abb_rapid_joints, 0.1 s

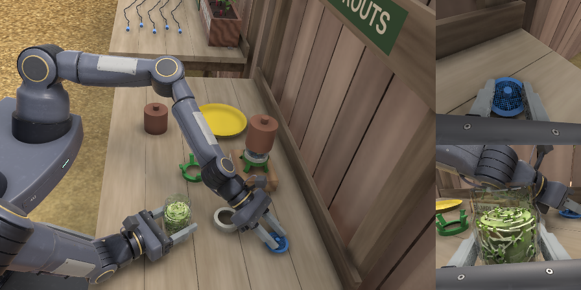R joints 20 70 13 104 111 61 -10, 549 -15 51, 60 80 0, 80 -60 0, 71. L joints 12 84 42 59 40 -23 77, 788 24 25, 82 -26 -50, -31 -95 0, 36. Torso joints 516. Camera 694 -566 764, -12 76 -63, 96 25 12
T_ROB_R: MoveAbsJ [20.1,69.7,12.5,103.6,111.3,60.6,-10.1], vmax, fine, tool0;
T_ROB_R: g_MoveTo 71.3;
T_ROB_L: MoveAbsJ [11.6,83.7,42.5,59.4,40.4,-23.4,77.4], vmax, fine, tool0;
T_ROB_L: g_MoveTo 36.3;
Set_torso [516.4];

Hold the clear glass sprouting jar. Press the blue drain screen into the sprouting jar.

T_ROB_R: g_MoveTo 35.3;
T_ROB_L: g_MoveTo 0.3;
